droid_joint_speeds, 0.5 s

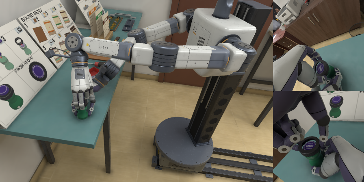R joints 73 -3 -84 55 37 -37 105, 710 207 14, 14 73 -67, 98 -19 -1, 25, tips 14 18 124, 16 73 125, 6 45 63, -10 43 56, -22 42 51. L joints 96 6 -102 35 69 -106 115, 712 213 85, 0 0 -100, 2 -100 0, 45, tips 15 -16 124, 24 -76 125, 6 -77 125, -10 -42 56, -22 -42 51. Torso joints 605. Base. Camera 650 791 599, -21 -75 -63, -97 22 7

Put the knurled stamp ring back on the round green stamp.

[0.00, 0.00, 0.00, 0.00, 0.00, 0.00, 0.00, 0.90, 0.000, 0.000, 0.000, 0.000, 0.000, 0.000, 0.000, 0.000, 0.000, 0.000, 0.000, 0.000, 0.000, 0.000, 0.000, -0.03, 0.03, 0.01, 0.05, -0.02, 0.03, 0.03, 0.69, 0.000, 0.000, 0.000, 0.000, 0.000, 0.000, 0.000, 0.000, 0.000, 0.000, 0.000, 0.000, 0.000, 0.000, 0.000, 0.000, 0.000, 0.000, 0.000]
